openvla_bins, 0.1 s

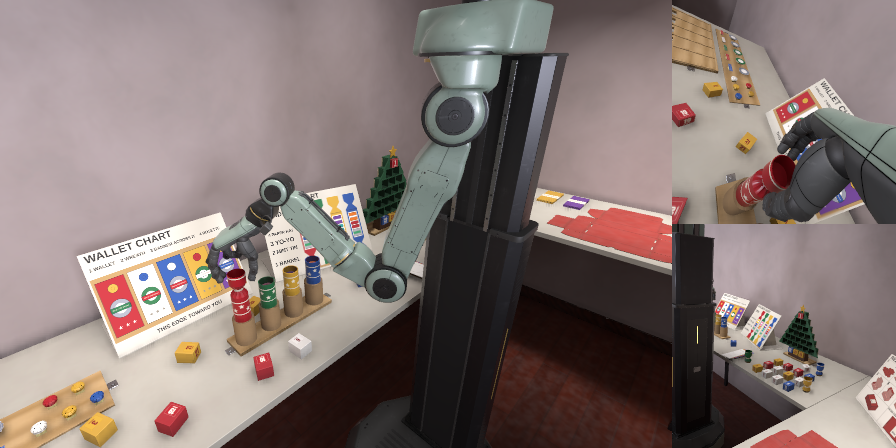R -262 133 918, 1 91 42, -100 -1 3, 61, tips 20 16 149, 31 96 150, 8 96 150, -14 48 79. Base. Camera 727, -2 -91 -42

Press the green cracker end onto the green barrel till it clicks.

128 122 125 128 128 128 135 128 128 128 128 128 128 128 128 128 128 128 128 128 128 128
